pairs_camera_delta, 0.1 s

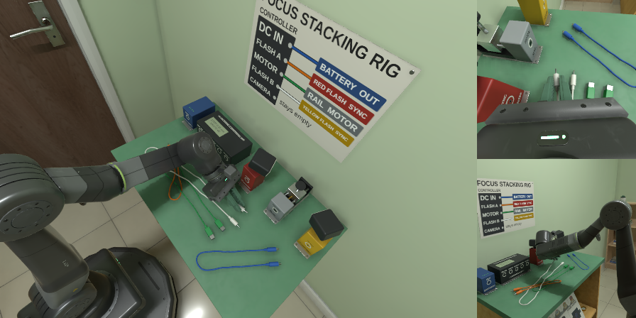R 1 141 703, 50 77 40, -57 64 -51, 11. Base. Camera 701, 10 -56 -82

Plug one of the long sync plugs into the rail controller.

position x=-13 y=-26 z=-6 rotation rx=+0.8 ry=-4.5 rz=-6.6 grip=-11
